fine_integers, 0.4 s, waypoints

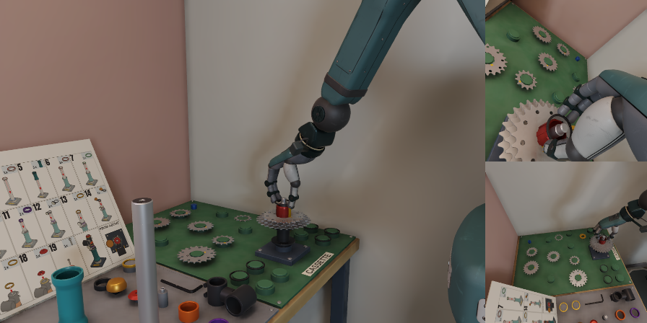R 533 -125 133, 2 -1 -100, 96 -29 2, 36, tips 15 21 124, 21 71 125, 4 71 125. Base. Camera 91 632 405, 58 -79 -20, -81 -59 -1
53335,-12535,13308,25051,18676,193,3572,1531,2058,12449,2129,7117,12519,402,7144,12506,0,0,0

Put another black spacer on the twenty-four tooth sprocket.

53306,-12559,12511,25050,18690,202,2099,1500,2614,12379,2103,6805,12467,410,6940,12457,14,0,-1
